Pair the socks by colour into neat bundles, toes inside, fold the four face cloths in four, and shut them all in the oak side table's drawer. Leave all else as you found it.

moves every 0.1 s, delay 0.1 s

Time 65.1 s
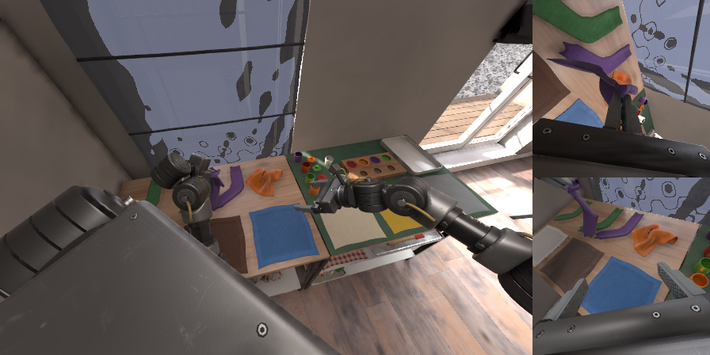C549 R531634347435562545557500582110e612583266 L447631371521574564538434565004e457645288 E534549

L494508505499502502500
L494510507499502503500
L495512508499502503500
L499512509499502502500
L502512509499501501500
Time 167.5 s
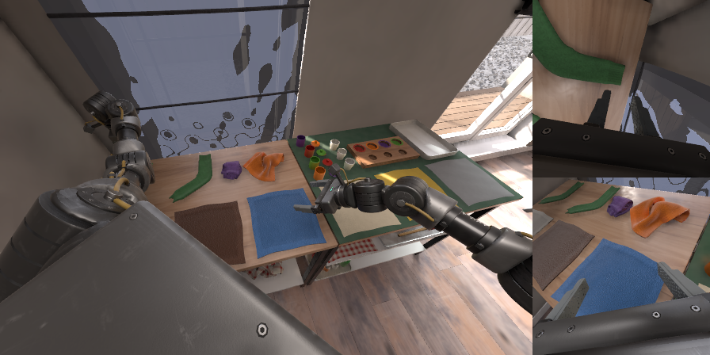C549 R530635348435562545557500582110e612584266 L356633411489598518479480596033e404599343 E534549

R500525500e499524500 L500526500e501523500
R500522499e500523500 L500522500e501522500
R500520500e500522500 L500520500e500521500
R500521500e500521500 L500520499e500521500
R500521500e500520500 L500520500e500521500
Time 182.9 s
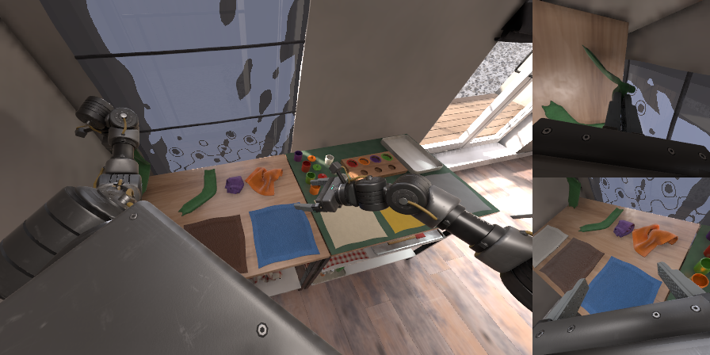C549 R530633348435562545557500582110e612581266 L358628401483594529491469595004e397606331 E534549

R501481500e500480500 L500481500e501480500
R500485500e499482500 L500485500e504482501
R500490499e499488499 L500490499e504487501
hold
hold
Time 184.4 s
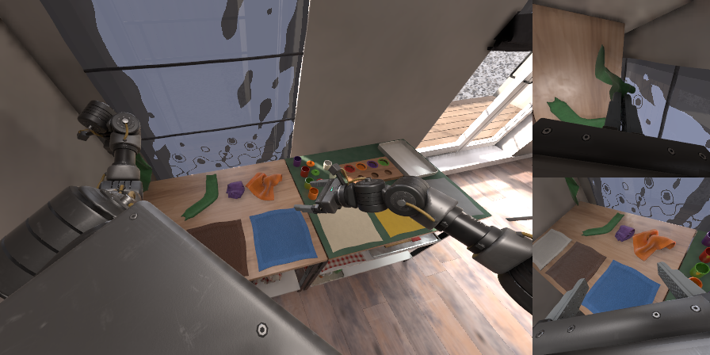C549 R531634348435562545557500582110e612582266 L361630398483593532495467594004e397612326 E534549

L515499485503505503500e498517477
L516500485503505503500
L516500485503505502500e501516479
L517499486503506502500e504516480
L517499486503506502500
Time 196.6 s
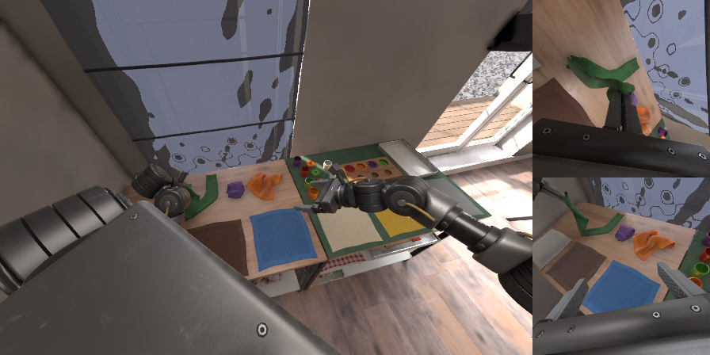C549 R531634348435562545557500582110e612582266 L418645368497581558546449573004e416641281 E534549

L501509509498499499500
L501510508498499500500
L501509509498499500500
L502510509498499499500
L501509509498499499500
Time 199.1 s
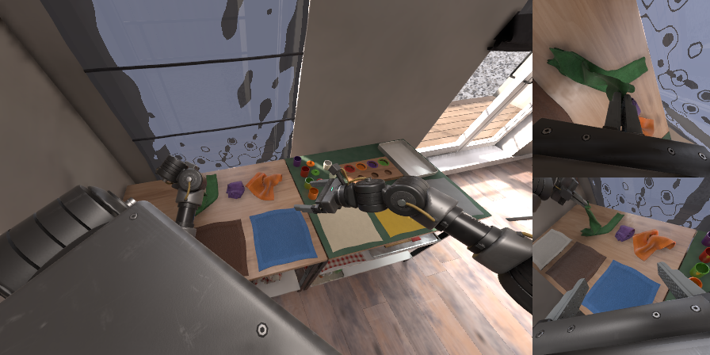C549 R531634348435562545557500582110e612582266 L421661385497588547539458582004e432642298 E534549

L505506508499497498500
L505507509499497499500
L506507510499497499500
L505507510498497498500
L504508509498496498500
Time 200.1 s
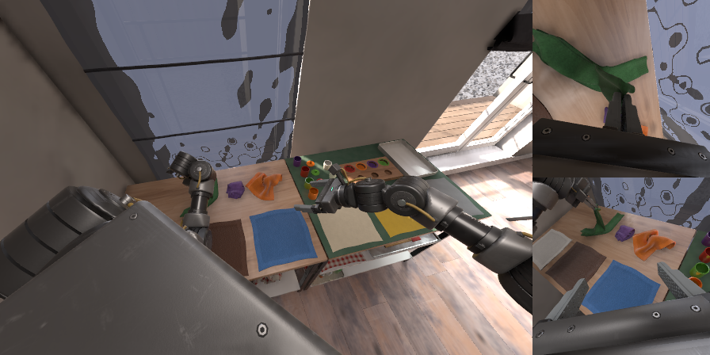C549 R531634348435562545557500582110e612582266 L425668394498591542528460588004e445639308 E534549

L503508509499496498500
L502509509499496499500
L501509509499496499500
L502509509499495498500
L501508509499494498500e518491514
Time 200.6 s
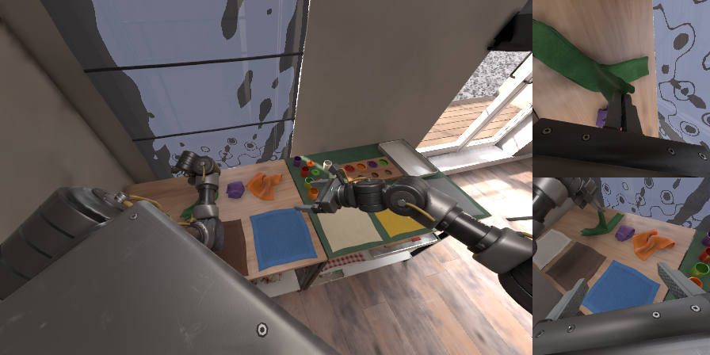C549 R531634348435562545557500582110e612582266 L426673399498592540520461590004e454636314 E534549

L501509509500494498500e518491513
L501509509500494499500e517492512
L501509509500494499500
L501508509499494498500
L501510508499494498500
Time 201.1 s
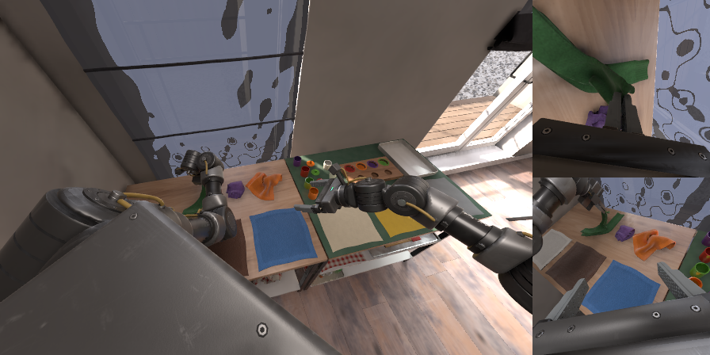C549 R531634348435562545557500582110e612582266 L427677403497592539509461592004e462632320 E534549

L500510509500494498500
L500510509500495498500
L500509509500495498500
L499509508499494499500
L499508507500495499500
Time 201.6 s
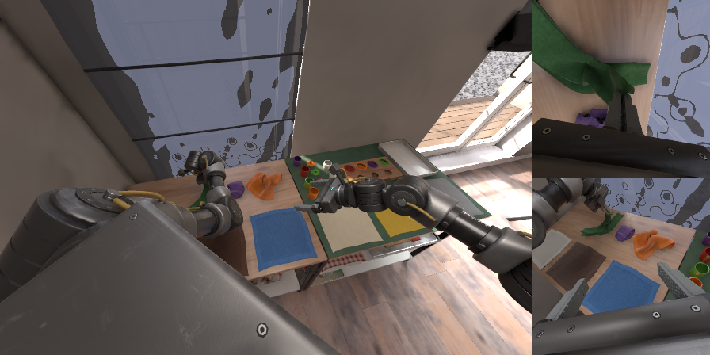C549 R531634348435562545557500582110e612582266 L427683408496593538499462593004e465628326 E534549

L499507506500496499500
L500505505500497499500
L500503503500497499500
L500502501
hold
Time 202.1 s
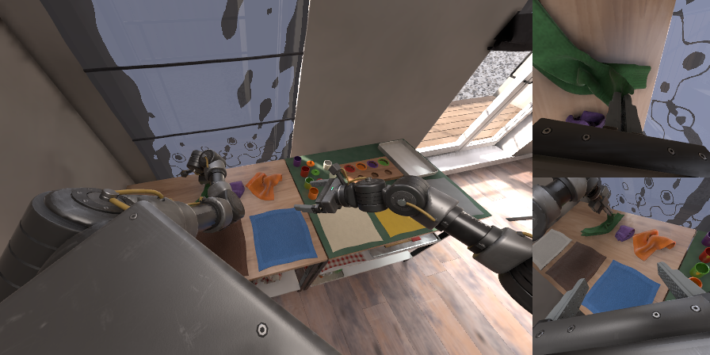C549 R531634348435562545557500582110e612582266 L427686411496593537492463592004e466626328 E534549

hold
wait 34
L501497500
L502495500
L503491501
L504489501500501499500
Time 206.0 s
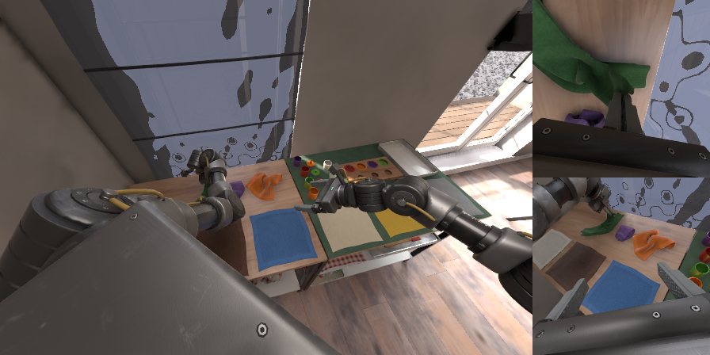C549 R531634348435562545557500582110e612582266 L428684411496593537492463592004e466626328 E534549

L505488501
L506490501500500499500
L506491502500500499500
L506493502
L506496502500500499500
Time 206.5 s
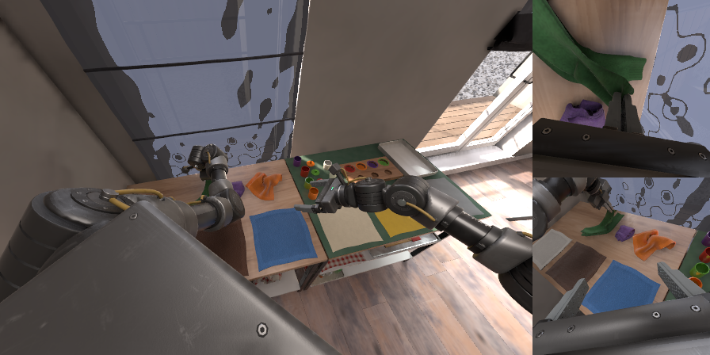C549 R531634348435562545557500582110e612582266 L430679412497593537492463592004e466625329 E534549

L507500502
L507504502
L507508502
L506511501
L505511501
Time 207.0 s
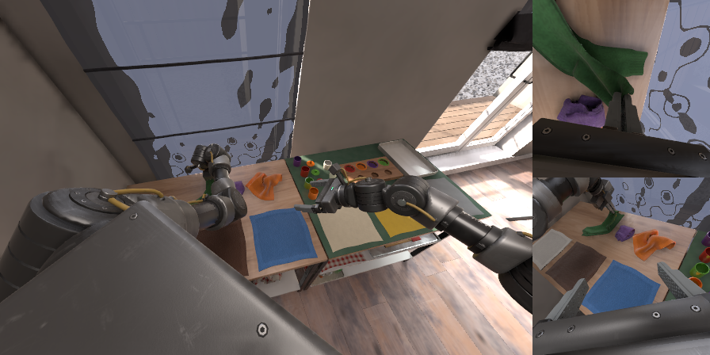C549 R531634348435562545557500582110e612582266 L434682413498593537492463592004e468624329 E534549

L502510501500499499500
L500509501500497499500
L498509502500496499500
L497508504500496500500
L495508505501496500500
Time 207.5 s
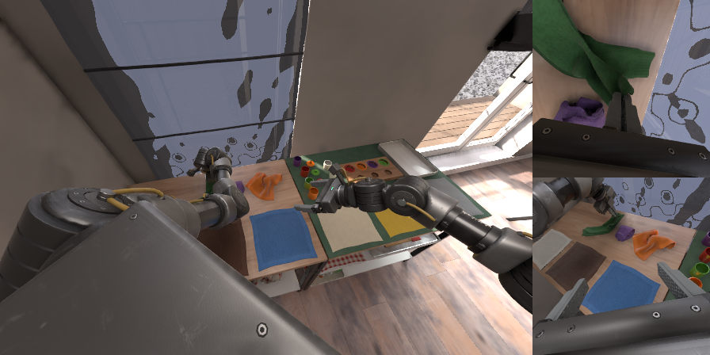C549 R531634348435562545557500582110e612582266 L434687414497593537487463592004e469623330 E534549

L495508505501496499500
L494508506500496499500
L492507507500496499500
L492506506
L492505505500498500500
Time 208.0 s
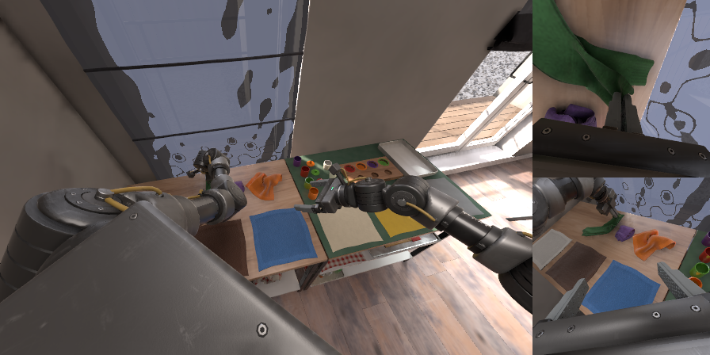C549 R531634348435562545557500582110e612582266 L430691417496593537481463591004e466621334 E534549

L494504504500498500500
L495503503
hold
hold
hold
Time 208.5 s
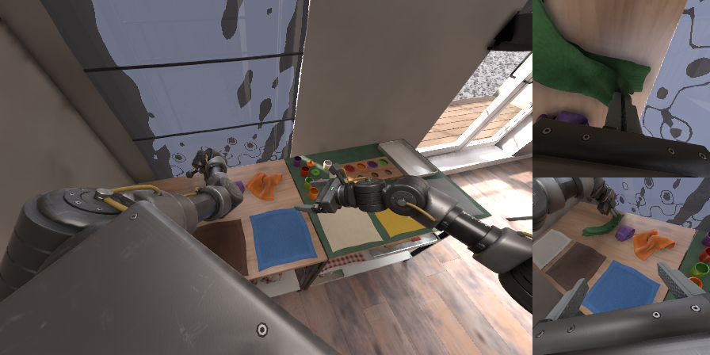C549 R531634348435562545557500582110e612582266 L428692418496593537479463591004e464620335 E534549

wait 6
L499501501
L498502502501499500500
L496503503502499500500
L496504504502499501500
L494506505503500501500
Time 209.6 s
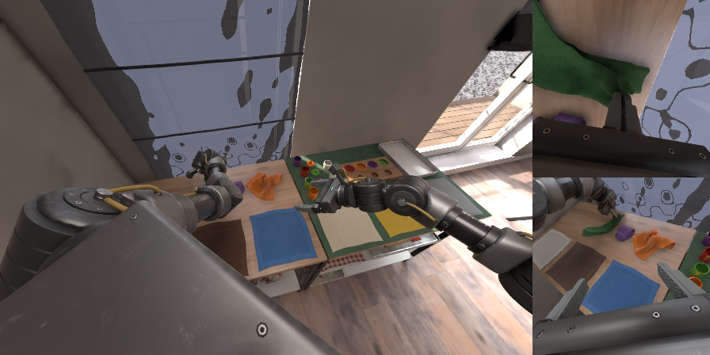C549 R531634348435562545557500582110e612582266 L427693419495592539479461590004e464620336 E534549

L494507507503500501500
L493507507503500501500
L493507508503499501500
L493508507
L495508507501500500500
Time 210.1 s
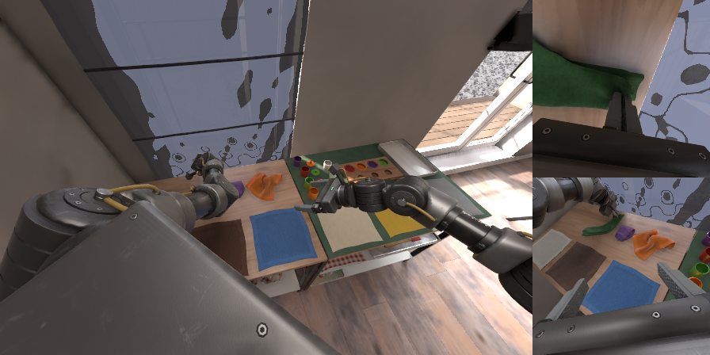C549 R531634348435562545557500582110e612582266 L424697423493590543479457588004e460619337 E534549

L496506507
L497505505
L497504504
L498503502
hold
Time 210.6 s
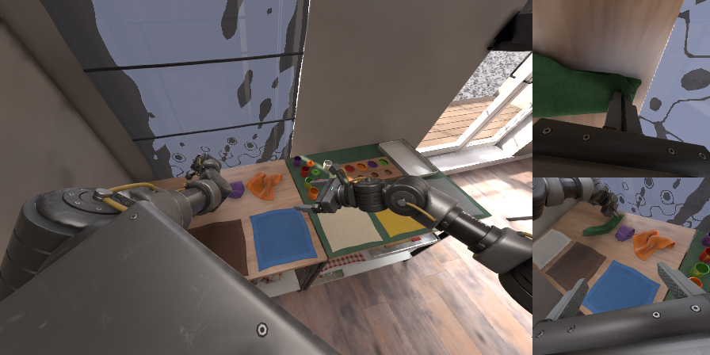C549 R531634348435562545557500582110e612582266 L422700426493590543479456588004e455617340 E534549

L500500500
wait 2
L500499501500500500504
L499498502500500500514
L499497503
L498497505501500500516
L498498507
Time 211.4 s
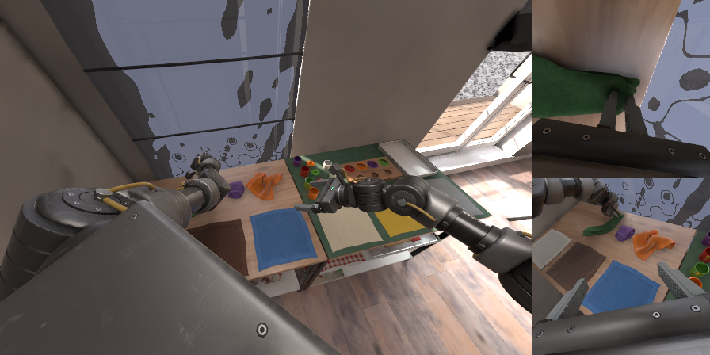C549 R531634348435562545557500582110e612582266 L422699427493590543479456588022e454616341 E534549

L498499508
L498500509
L497499509
L498499508
L498499506500500500503
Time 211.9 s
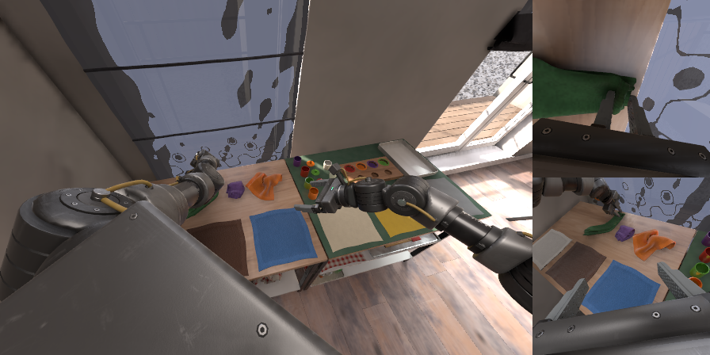C549 R531634347435562545557500582110e612582266 L421699431493590544479456587022e448612345 E534549

L499498503
L500496501
L500495500
L500493499
L501491499
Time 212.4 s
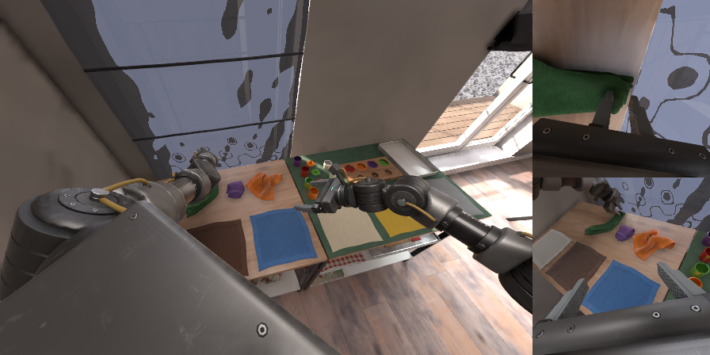C549 R531634348435562545557500582110e612582266 L420697432493590544479456587025e448611346 E534549

L500490499
L499490499500500500503
L500491499
L500493499
L500495499
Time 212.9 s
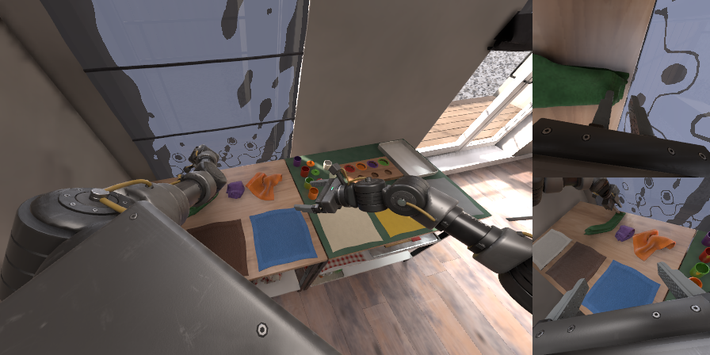C549 R531634348435562545557500582110e612582266 L420693432494590544479456587028e452612345 E534549

hold
hold
hold
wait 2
L500498497499501501500
L499496494498503502500
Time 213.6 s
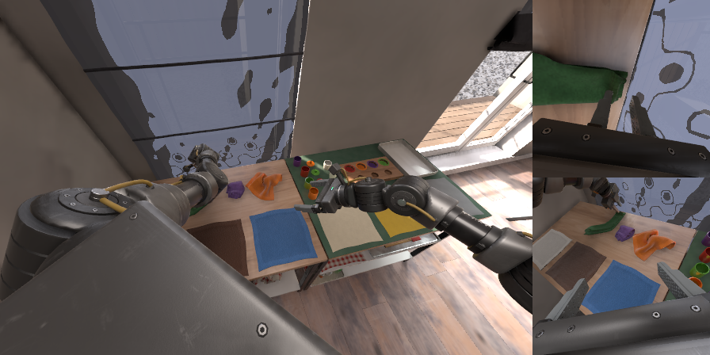C549 R531634348435562545557500582110e612582266 L420692431493590543480456588028e453613344 E534549

L498494488497506502500
L496492484496508502503
L495491479495510503500
L495490476494511504500
L495491474493511505500
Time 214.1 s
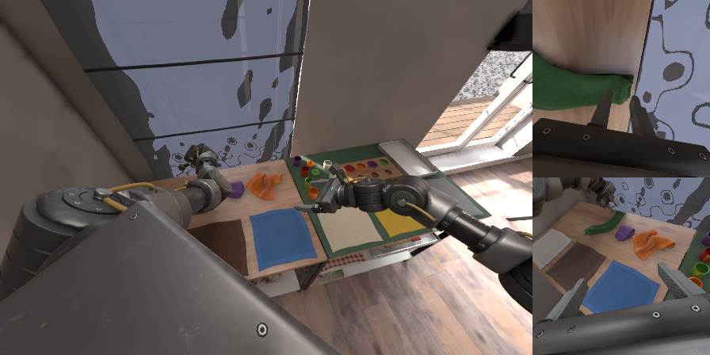C549 R531634348435562545557500582110e612582266 L418688423495593538495462592031e456619339 E534549

L495492474493512504500
L494494474493512504500
L493495474493512504503
L493496474494512504500
L493497473494512504500
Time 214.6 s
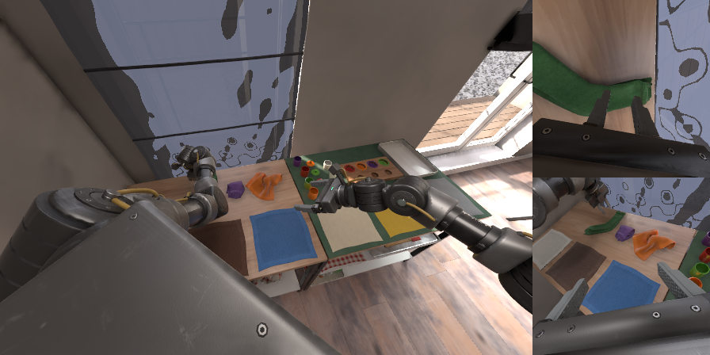C549 R531634348435562545557500582110e612582266 L415684409494596528517473595034e452627330 E534549

L494499473493512503500
L495500473493512502500
L495502472493513501500
L494503472494513500500
L494504472494513499500
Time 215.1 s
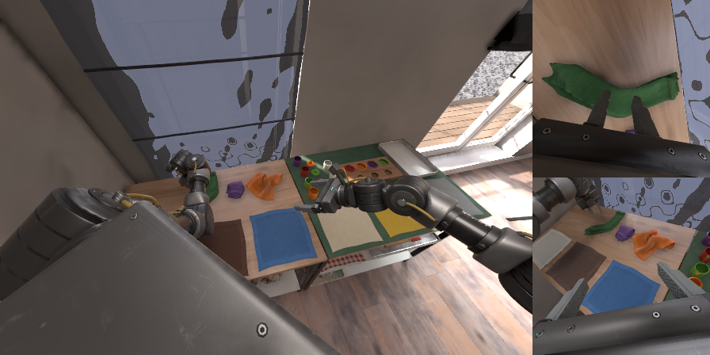C549 R531634348435562545557500582110e612582266 L412685395496598518539485591034e441634319 E534549

L494504472494513499500
L494506472493513500500
L493507472493513500500
L493508472494513500500
L493509472494512500500
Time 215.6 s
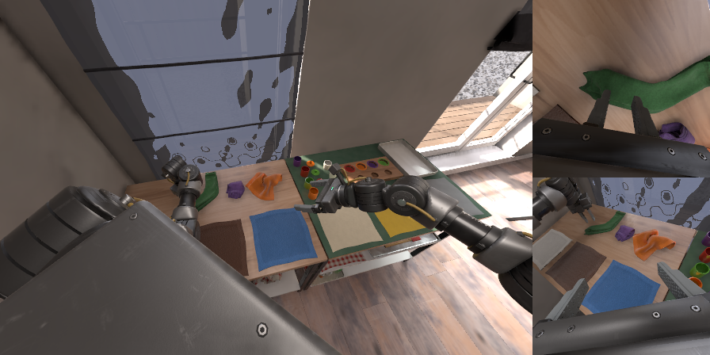C549 R531634348435562545557500582110e612582266 L409688381499600508559494580034e433638309 E534549

L495509474495511500500
L496508478495510500500
L497506484497507500500
L497505489497504500500
hold
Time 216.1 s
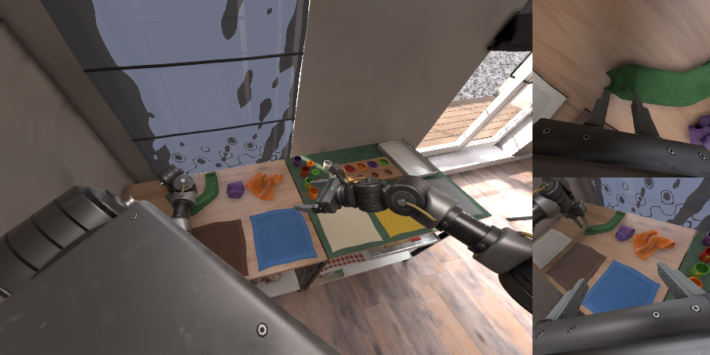C549 R531634348435562545557500582110e612582266 L407692371500600501570500571034e430640302 E534549

L499501498500501500500
hold
L500500500500500500500
hold
hold
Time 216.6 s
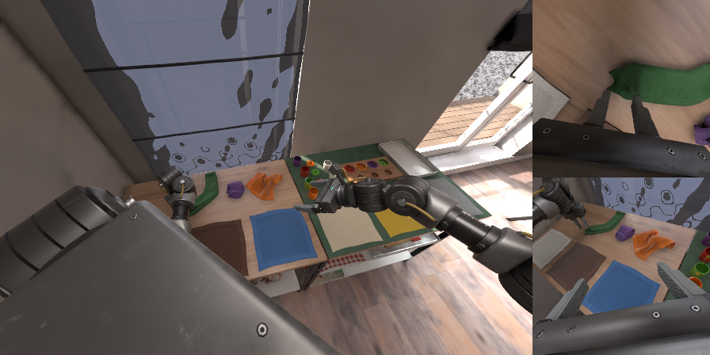C549 R531634348435562545557500582110e612582266 L406692371500600500571500570034e430640302 E534549

L500502501500500500503
L500504503
L500506505500499500500
L500508507500498500500
L500511507500498500500
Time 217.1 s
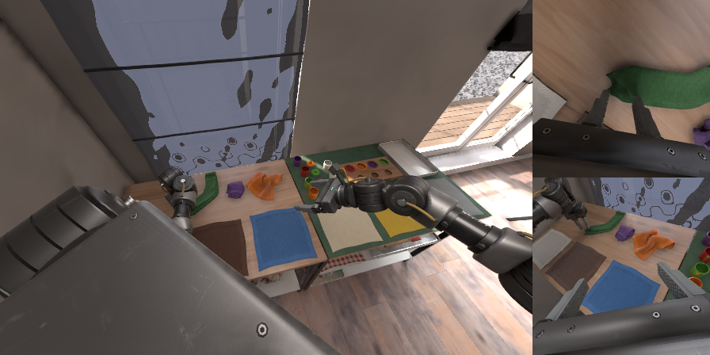C549 R531634348435562545557500582110e612582266 L406694373500600500570500571037e432640304 E534549

L501512505500498499500
L501512503
L501511502500499500500
L501509501
L501507500
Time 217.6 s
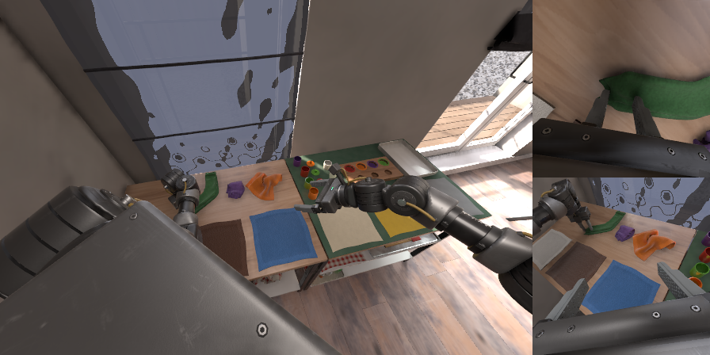C549 R531634348435562545557500582110e612582266 L407700374500600500568500573037e437639308 E534549

hold
hold
hold
L500501500
hold
L500501500
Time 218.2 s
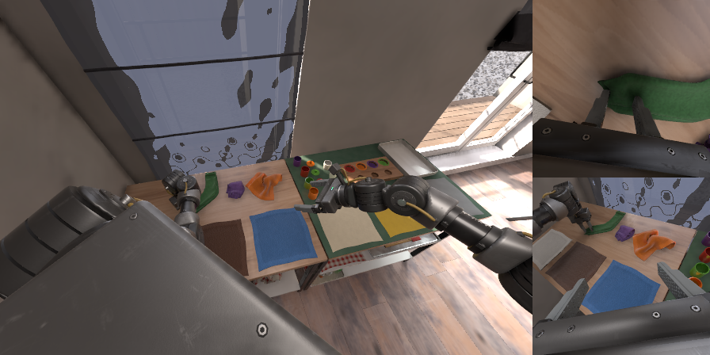C549 R531634348435562545557500582110e612582266 L407701375500600500568500573037e438639308 E534549

hold
hold
L500501499
hold
L500501500
L500501500
hold
hold
L500501500
L500502500
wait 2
